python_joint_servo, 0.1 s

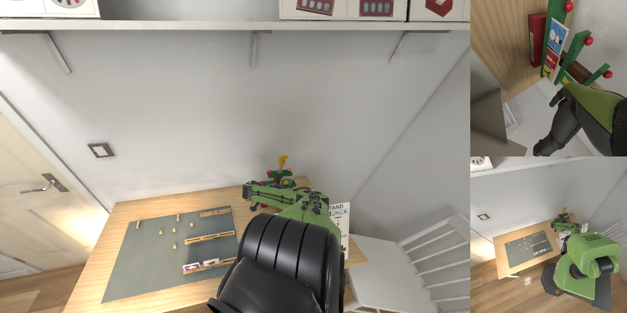R joints -21 52 79 -109 19, 93 -629 235, -98 -20 -7, 21 -87 -44, 54, tips 15 0 125, 15 94 125, 6 44 74, -10 40 66. Torso joints 894. Base. Head -60 39. Camera 92 -75 881, 39 -68 -63, -87 -49 0
arm.servo_j([-0.360, 0.913, 1.376, -1.898, 0.338])
arm.gripper.move(0.054)
arm.move_thumb(0.015, 0.000, 0.125)
arm.move_index(0.015, 0.094, 0.125)
arm.move_middle(0.006, 0.044, 0.074)
arm.move_ring(-0.010, 0.040, 0.066)
torso.move(0.894)
base.move(0.000, 0.000, 0.000)
head.move(-1.053, 0.677)

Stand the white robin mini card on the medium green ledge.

arm.servo_j([-0.337, 0.894, 1.367, -1.918, 0.427])
head.move(-1.051, 0.677)
